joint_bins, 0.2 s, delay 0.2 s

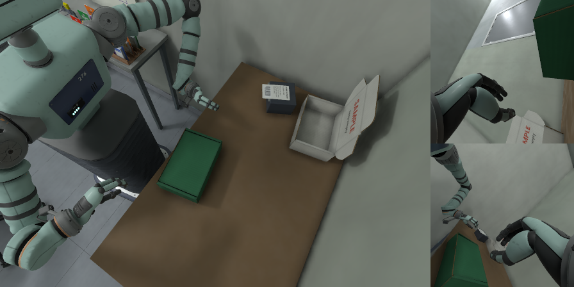R joints 19 36 26 134 129 -91 1, 388 -201 1008, 26 62 -74, 29 68 67, 20, tips 12 23 104, 18 56 105, 4 56 105. L joints 72 75 -111 126 75 97 -106, 491 214 895, 98 -5 -22, -15 58 -80, 27, tips 12 -20 105, 18 -60 105, 3 -59 105. Torso joints 179. Base. Camera 672 -227 1574, -16 40 -90, 92 39 1

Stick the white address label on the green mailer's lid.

116 125 145 114 127 122 115 66 128 128 128 128 128 128 128 128 128 131 129 132 116 157 139 151 87 128 128 128 128 128 128 128 128 128 128 128 128 128
